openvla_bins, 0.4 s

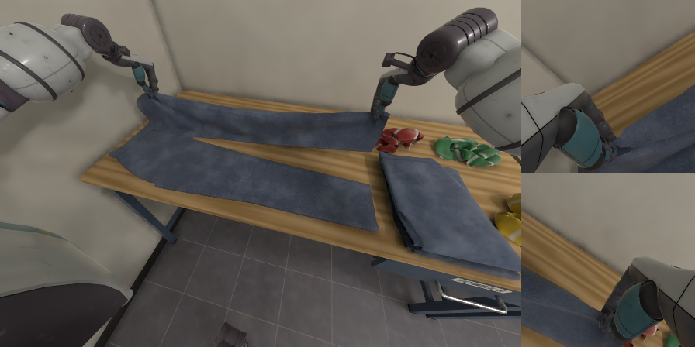R 391 -209 590, 0 64 77, 26 -75 61, 0, tips 21 46 153, 25 65 155, 6 60 154. L -464 -354 751, -1 64 77, -22 75 -63, 0, tips 21 -44 153, 28 -61 154, 7 -59 154. Base. Head 25 50. Camera 1319, 0 -64 -77

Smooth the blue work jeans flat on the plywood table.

120 141 94 128 128 128 0 128 128 128 128 128 128 128 128 128 121 139 99 128 131 132 0 128 128 128 128 128 128 128 128 128 128 128 128 128 128
